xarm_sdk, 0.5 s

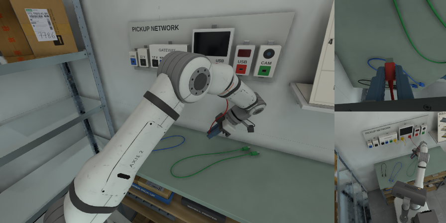R 605 -112 108, -14 60 -79, -94 -33 -9, 15. Base. Camera 44 -264 549, 72 50 -49, 55 -83 -4
arm.set_servo_cartesian([605.0, -112.0, 108.2, -173.7, 37.4, -66.9])
arm.set_gripper_position(114)
base.move(0.0, 0.0, 0.0)

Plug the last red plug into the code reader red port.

arm.set_servo_cartesian([607.0, -144.4, 244.2, -154.6, 19.3, -58.9])
arm.set_gripper_position(1)
base.move(0.1, 0.0, 0.0)
